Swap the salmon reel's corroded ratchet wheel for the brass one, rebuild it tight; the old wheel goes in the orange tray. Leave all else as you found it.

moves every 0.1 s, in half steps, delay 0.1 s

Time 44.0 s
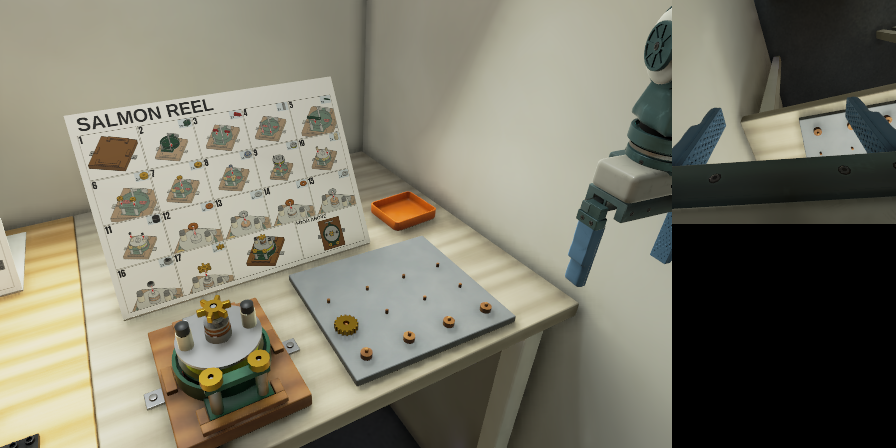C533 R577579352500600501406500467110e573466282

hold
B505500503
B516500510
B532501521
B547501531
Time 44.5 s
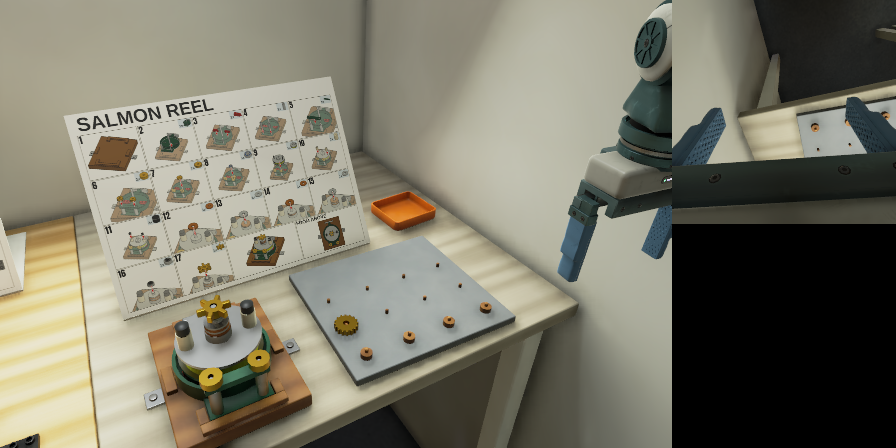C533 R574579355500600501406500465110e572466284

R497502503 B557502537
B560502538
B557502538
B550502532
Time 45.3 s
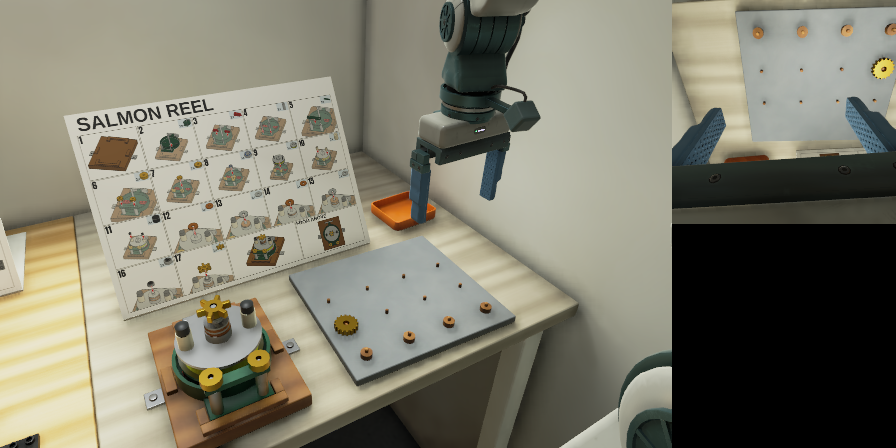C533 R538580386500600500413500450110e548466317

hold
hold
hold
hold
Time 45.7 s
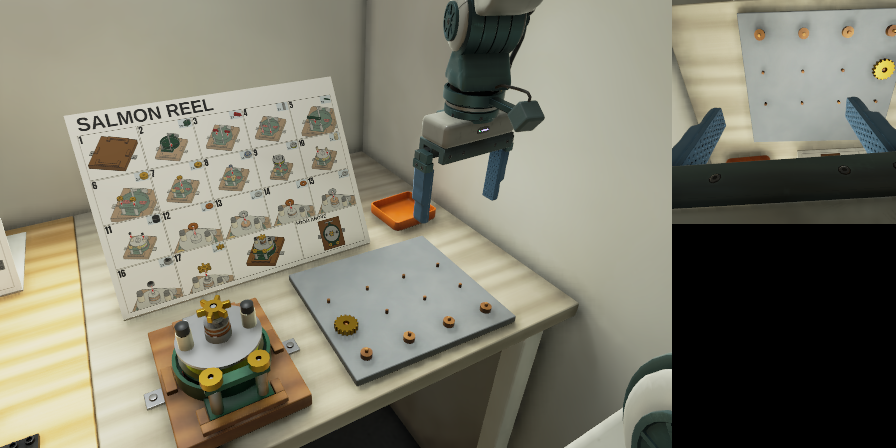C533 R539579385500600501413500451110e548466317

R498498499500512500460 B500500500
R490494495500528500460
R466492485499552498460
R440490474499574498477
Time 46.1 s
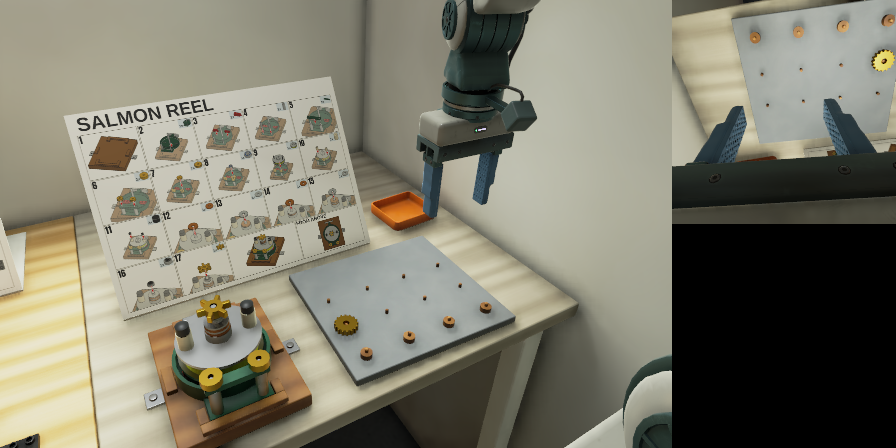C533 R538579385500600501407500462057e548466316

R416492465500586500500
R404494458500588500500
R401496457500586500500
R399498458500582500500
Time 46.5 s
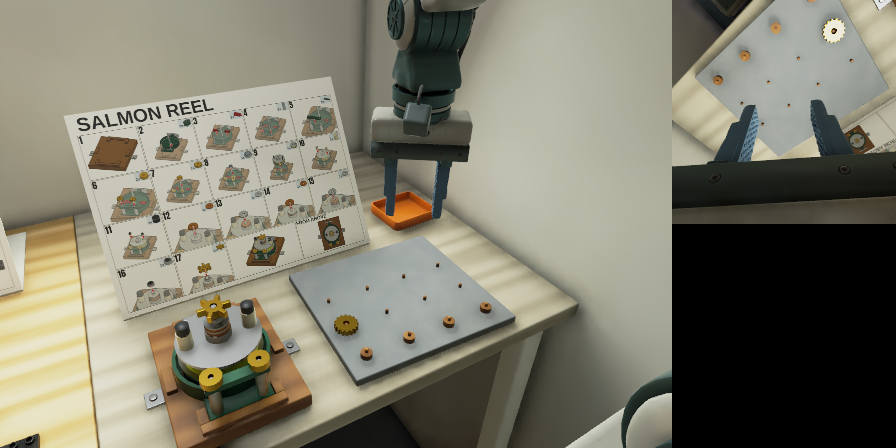C533 R521577377500600500402500520047e542465311

R399498458500580500500
R399500456500578500500
R399500456500576500500
R399502456500576500500
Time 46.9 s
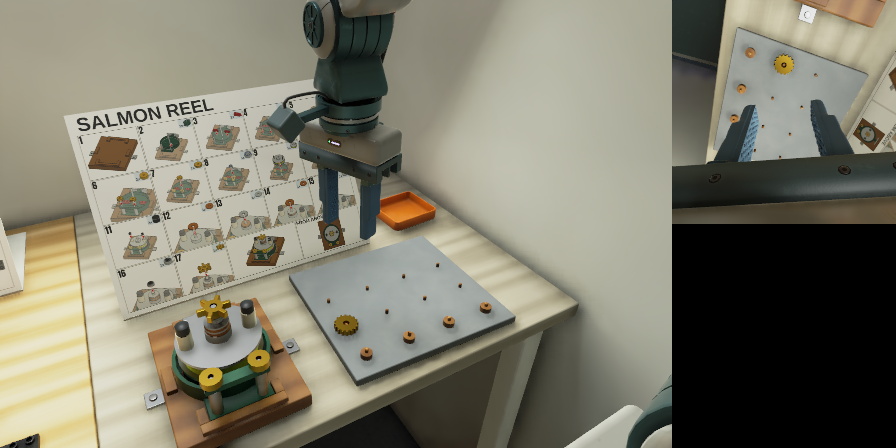C533 R503577369501600500423500564047e535465307

R399502458500578500500
R399504458502580501500
R399506458502582501500
R401506457500586500500
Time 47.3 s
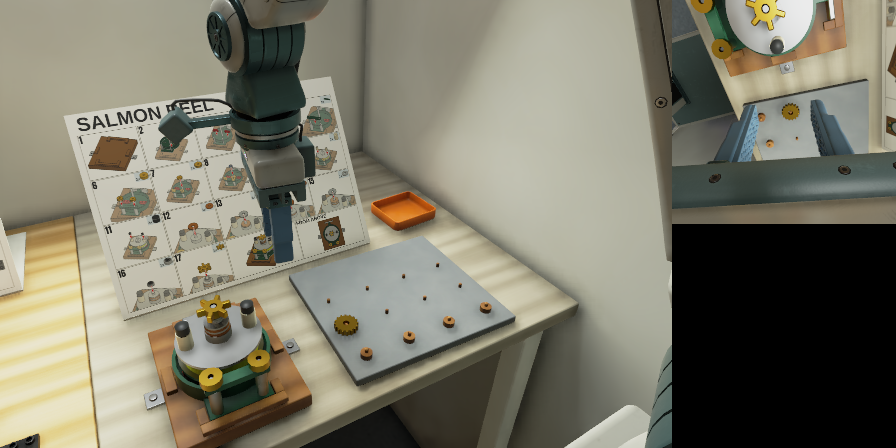C533 R482578360501600500468500595047e526467305

R404508460500590500500
R416510465502588499500
R442510476502572501500
R471510488501552502500
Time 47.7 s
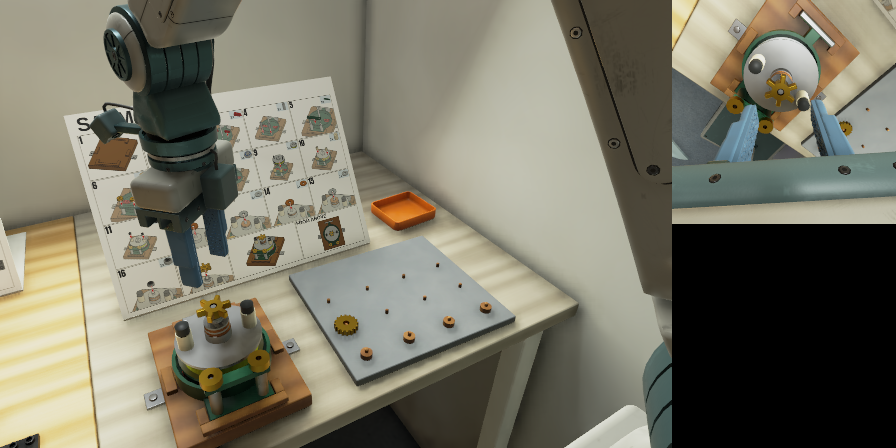C533 R463579352501600500528500596047e514471301

R493510496501530502500
R498508499
R500506500
hold
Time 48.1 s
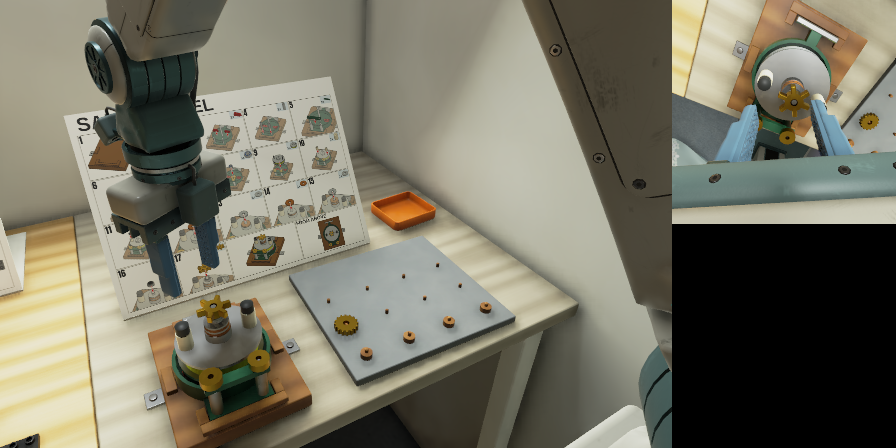C533 R459581350500600501551500586047e511472300

hold
hold
R508506500
R515516502
R520534504500502500500
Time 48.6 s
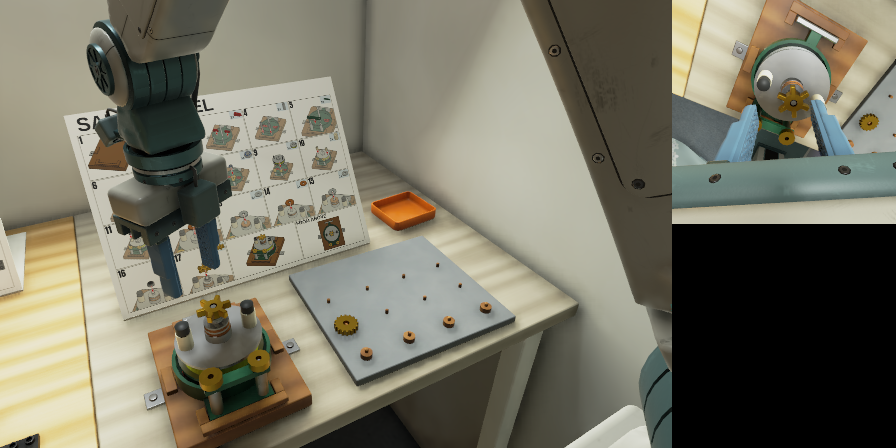C533 R459582350500600501551500586047e511472300

R520550504
R513554502
R506546500
R502526499
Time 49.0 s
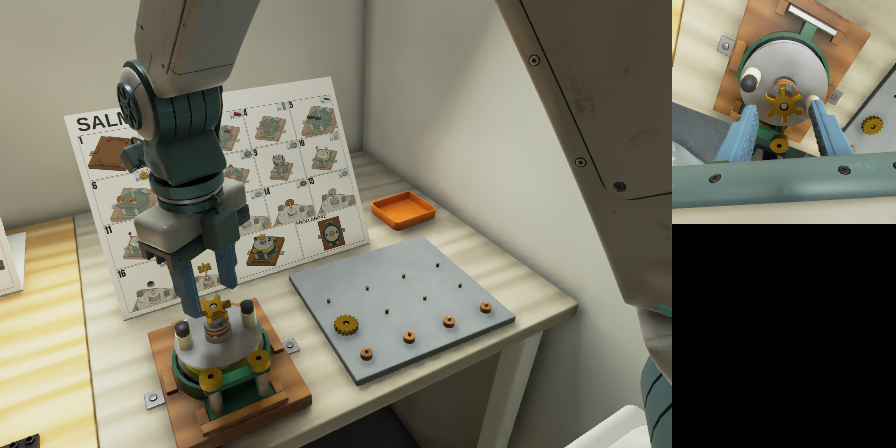C533 R463591351500600500552500586047e508474302

R500510500
hold
R500500500500502500480
R500500500
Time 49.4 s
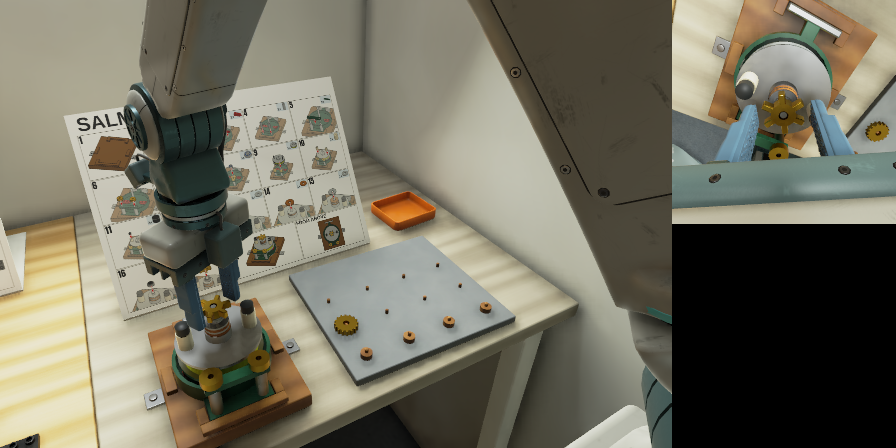C533 R463594351500600500552500586047e506476303

hold
hold
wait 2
R500500500500488500500
R500500500500474500500
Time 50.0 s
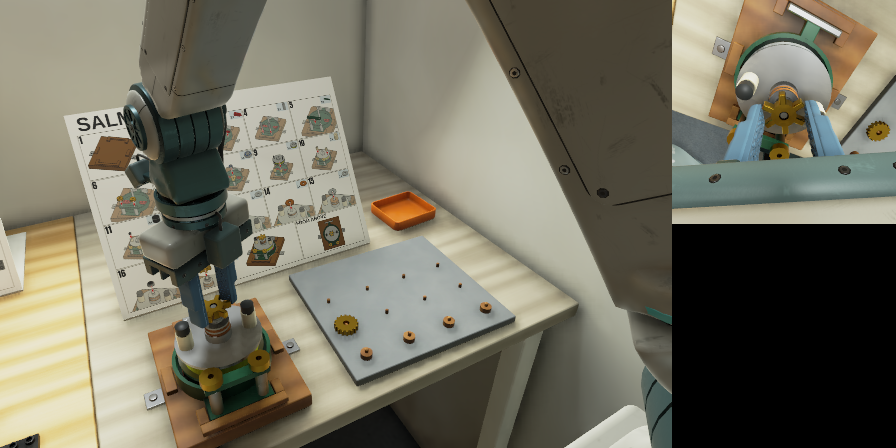C533 R463594351500600500552500585037e506476303

R500500500500452500500
R500500500498432501500
R500500500498410501500
R500500500498396501500
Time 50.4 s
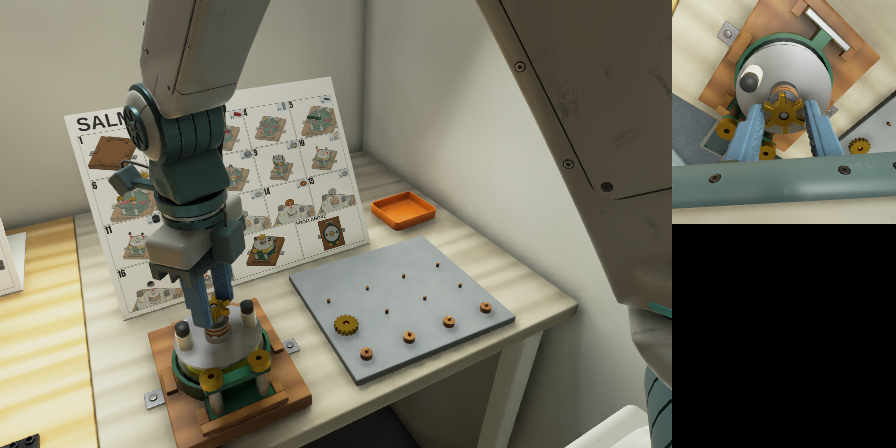C533 R463594351500600500525500597037e508475305

R500500500498388499500
R499500498498386499500
R499500498498386499500
R499500498498386499500e524500532
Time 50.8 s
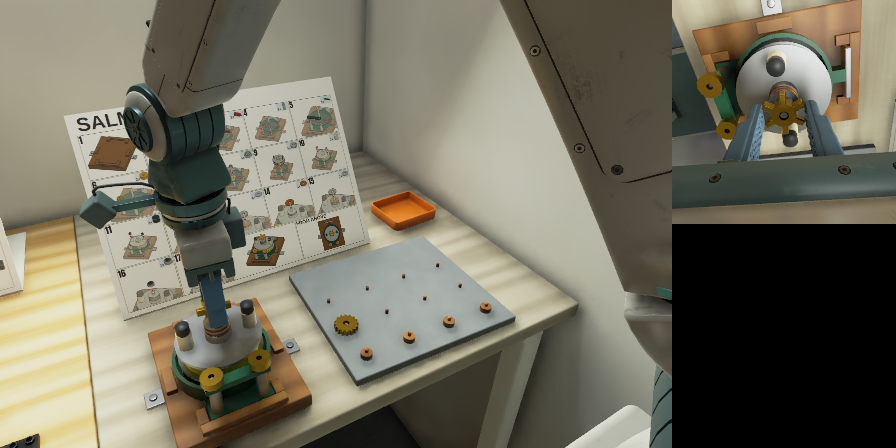C533 R463594351500600501451499587037e512475310

R499500498498386499500
R501500498498386499500
R501500498498386499500
R501500498498386499500
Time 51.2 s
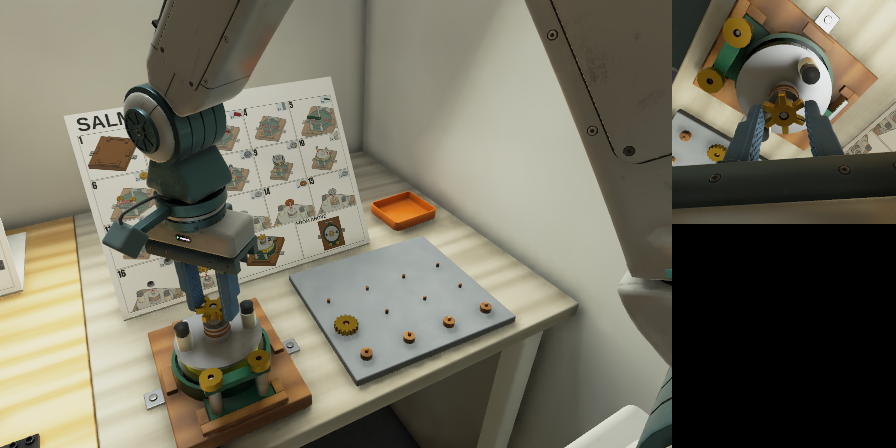C533 R463594351500600501403499525037e516475315

R502500499498386499500
R502500499498386499500
R502500499498386499500
R502500499498386499500
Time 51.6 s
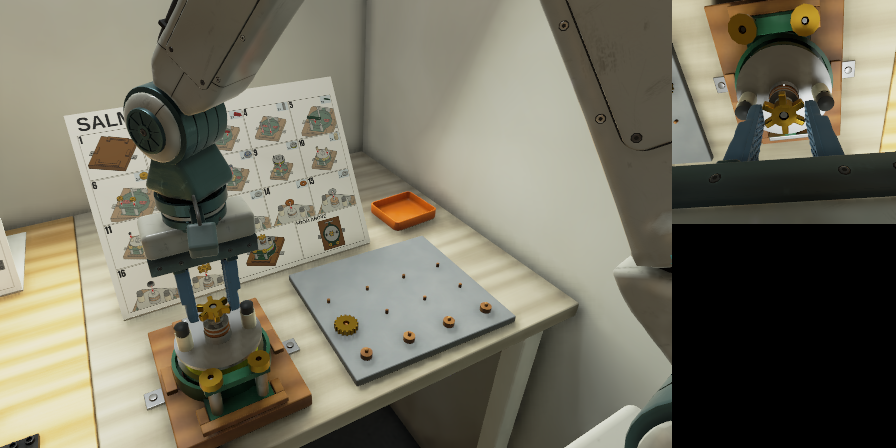C533 R463594351499600501415500447037e520475321

R502500499499386498500
R502500499499386498500
R502500499498388499500
R502500499499388498500
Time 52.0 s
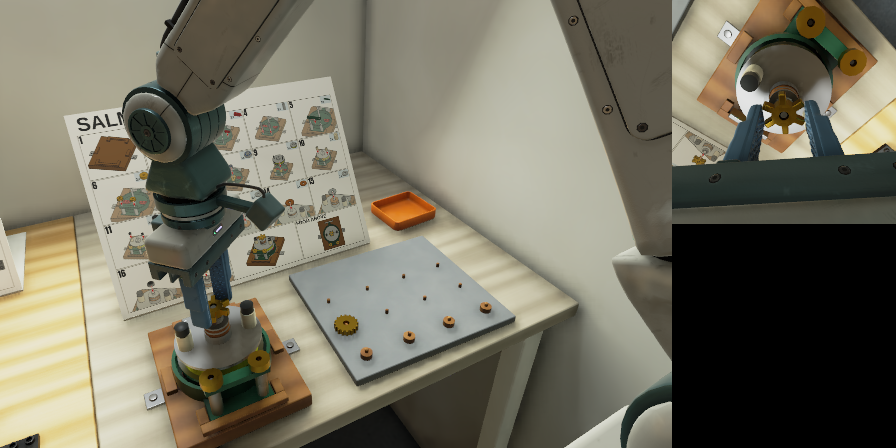C533 R463594351500600500479500402037e524477326

R502498499499386498500e524516539
R500498500498386501500
R500498500498386501500
R500498500498386501500
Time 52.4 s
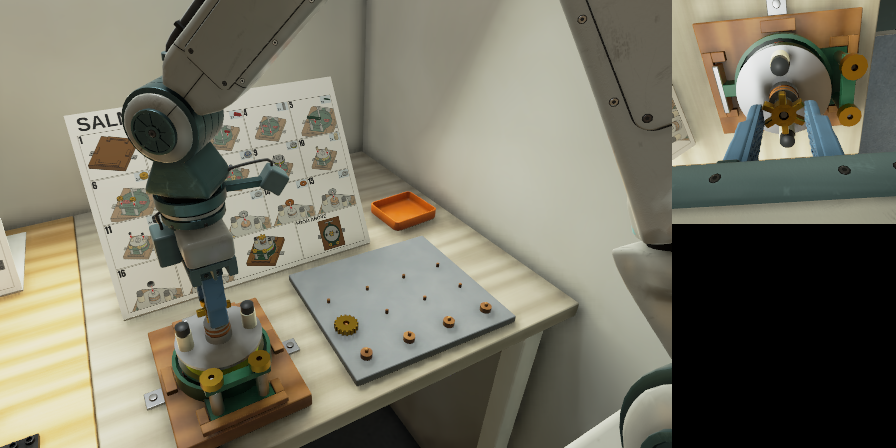C533 R463594351500600500556500417037e529480334

R500498500498386501500
R500498500498386501500
R500498500498386501500
R500498500500386500500
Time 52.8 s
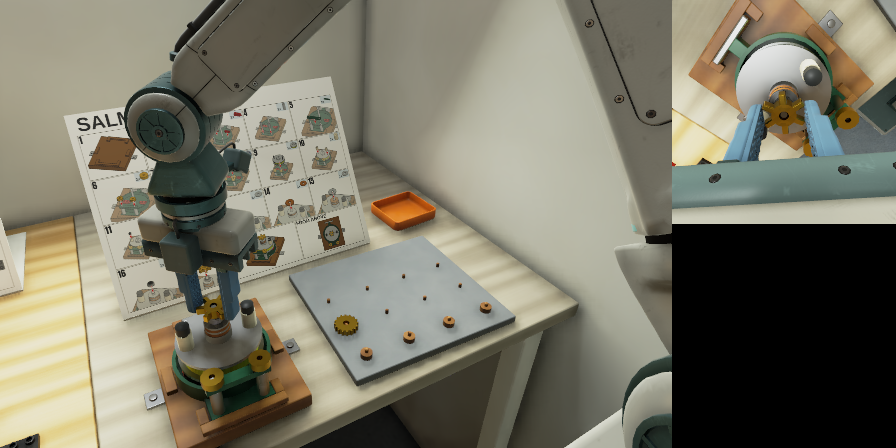C533 R463594351500600500596500473037e533484341

R499498498500386500500
R499498498498390501500
R499498498498410501500
R498498499498434501500
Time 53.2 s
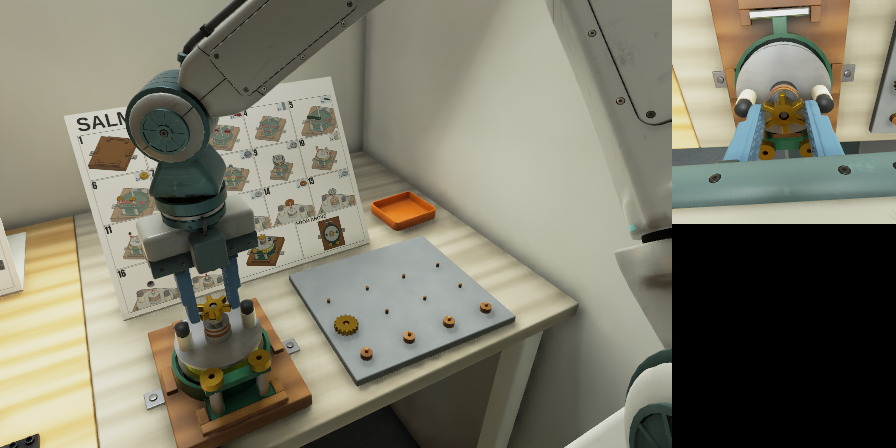C533 R463594351500600500581500558037e538489348

R498498499498464501500
R500498500500488500516
R500498500
hold
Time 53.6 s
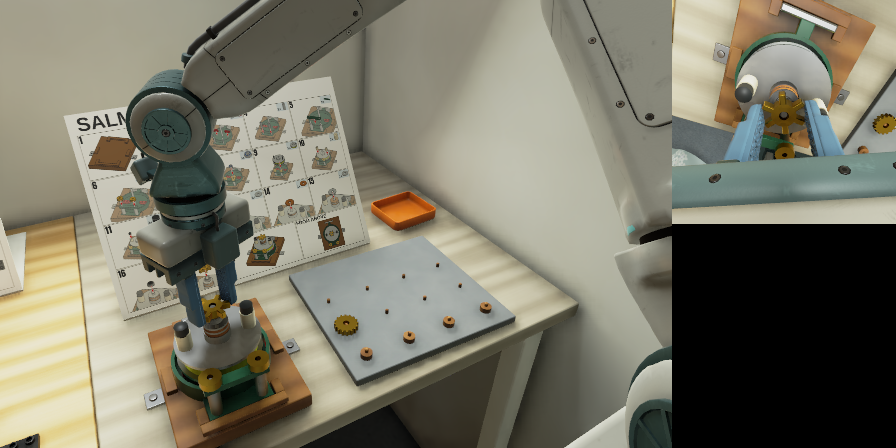C533 R463594351500600501560499580037e539492351

R500500500498500501500
hold
hold
R500500500500524500500e497498497
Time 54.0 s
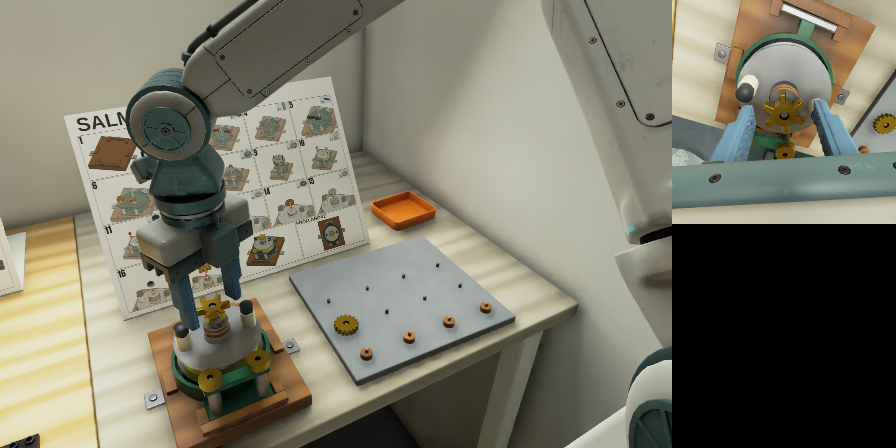C533 R463594351500600500560500580053e539492351

R500500500500550500500
R500500500500582500500
R501500498499604498500
R502500499501616498500
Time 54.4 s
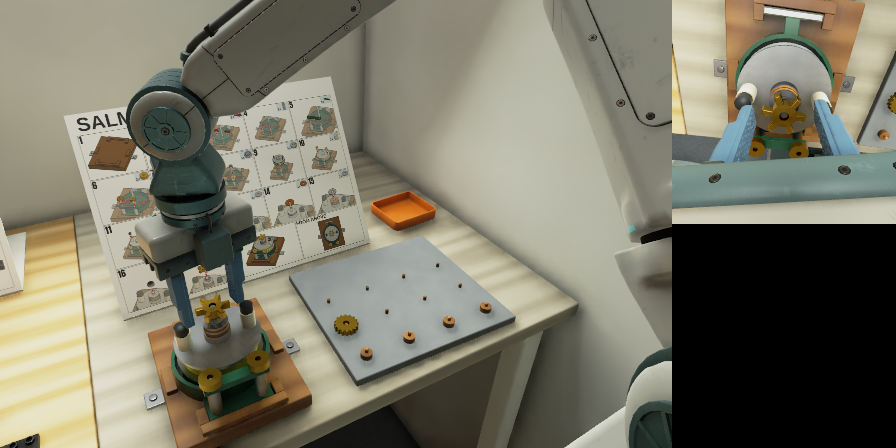C533 R463594351500600500582500557053e538490349

R500500500502618499500
R500500500502618499500
R500498500500618500500e479478467
R500498500500620500500
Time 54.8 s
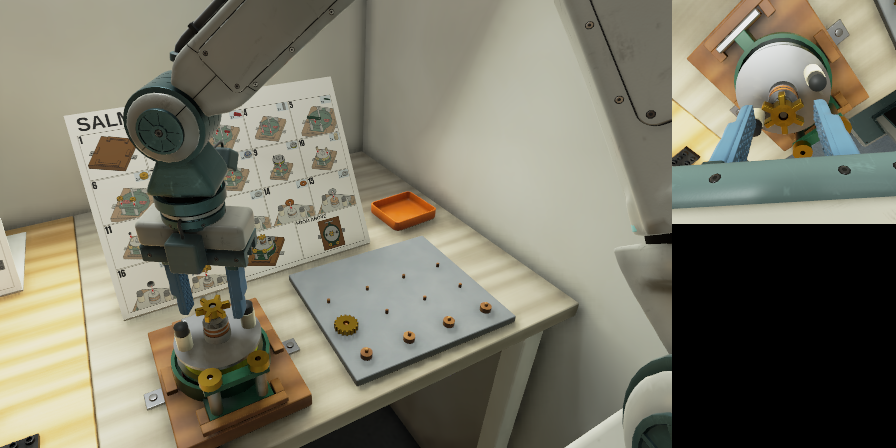C533 R463594351500600500598500479053e533483340

R500500500500620500500
R500500500501618498500
R500500500501618498500
R500500500502618499500
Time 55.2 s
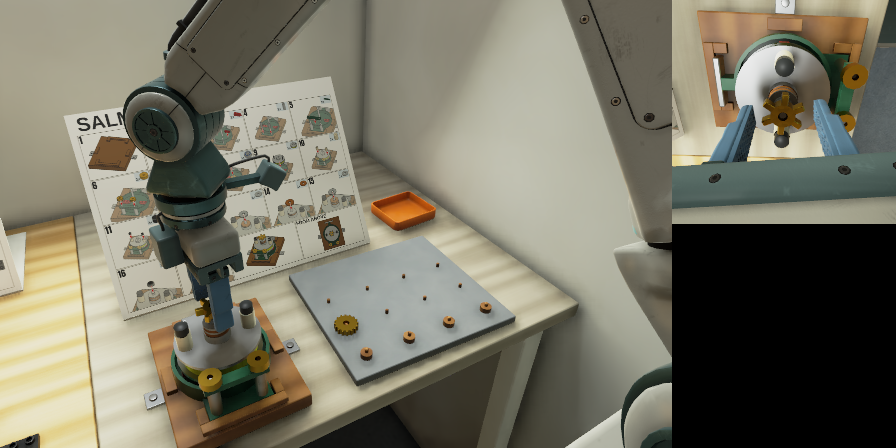C533 R463594351500600500549500413053e528479333

R502500499500618500500
R502500499500618500500
R501500502500618500500
R500498500502618499500
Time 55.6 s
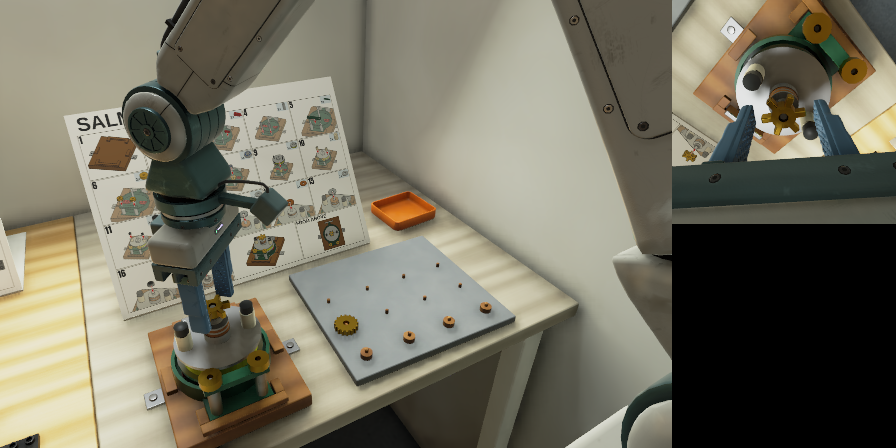C533 R463594351500600500468500405053e523477326

R500498500502618499500e482494476
R500500500500618500500
R501500502500618500500
R500500500500618500500
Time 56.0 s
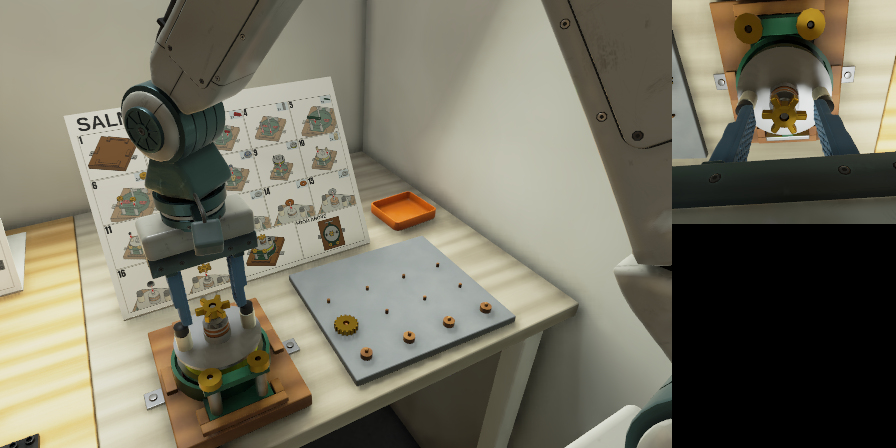C533 R463594351500600500408500460053e519475320

R499500498502618499500
R502500499501618498500
R500500500500618500500
R501500502500618500500
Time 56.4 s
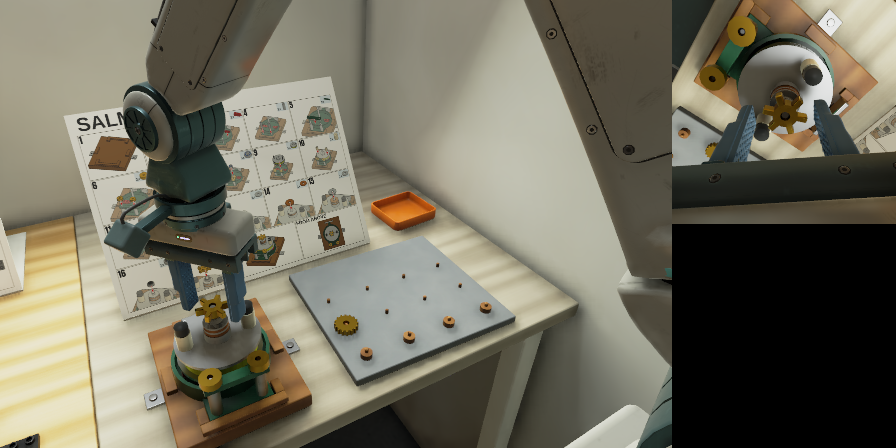C533 R463594351500600500409500541053e515475314

R501500502502620499500
R500500500502618499500
R499500498502618499500
R502500499500618500500e483502478
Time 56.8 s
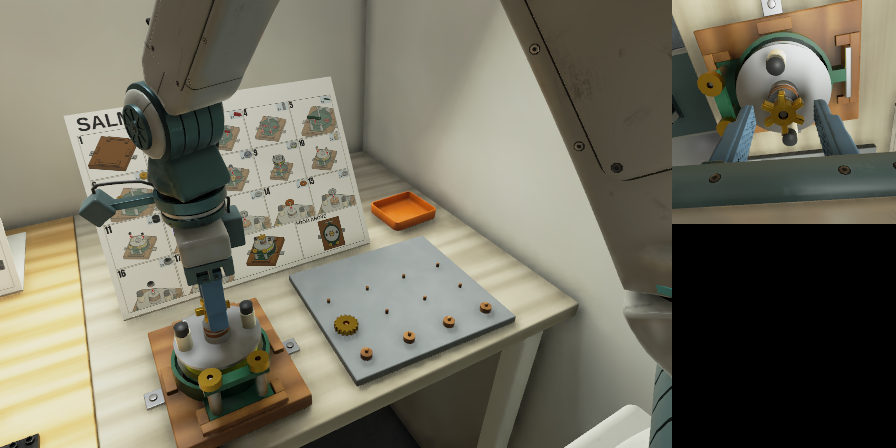C533 R463594351500600500460500592053e511475309

R500500500500614500500
R501500502502596499500
R500500500502570499500e479506473
R500498500500538500500
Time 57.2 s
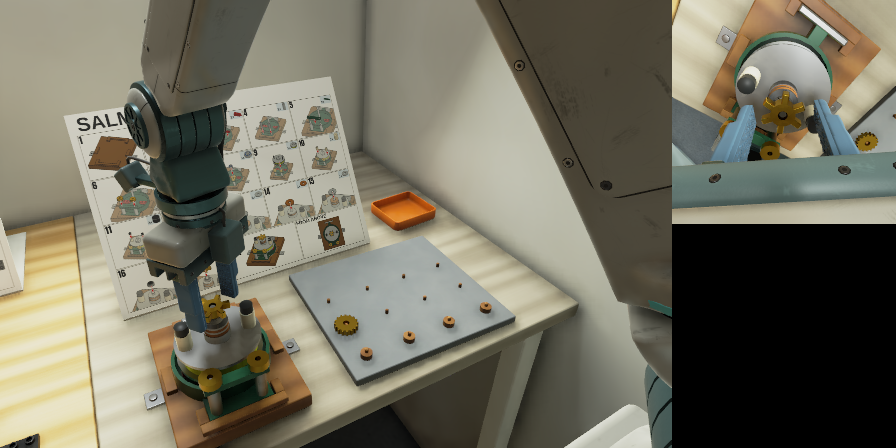C533 R463594351500600500545500589053e507475304

R502498499500514500500
hold
R500500500
hold
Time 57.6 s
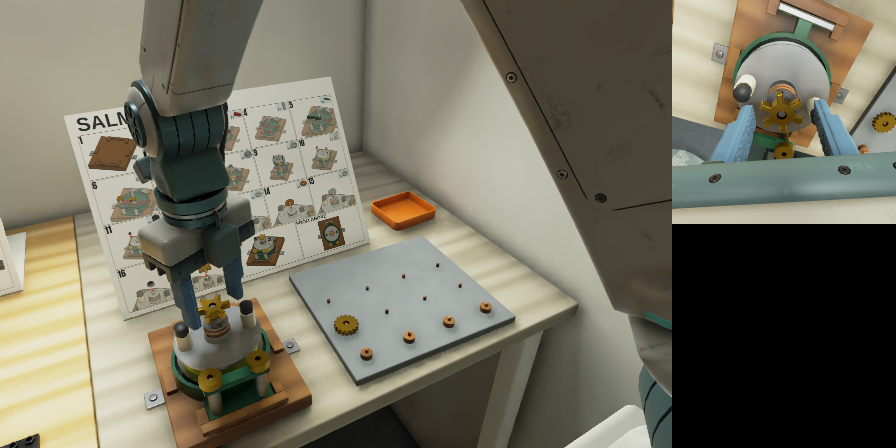C533 R463594351500600500560500580053e505476302

R500500500500500500474
hold
hold
hold
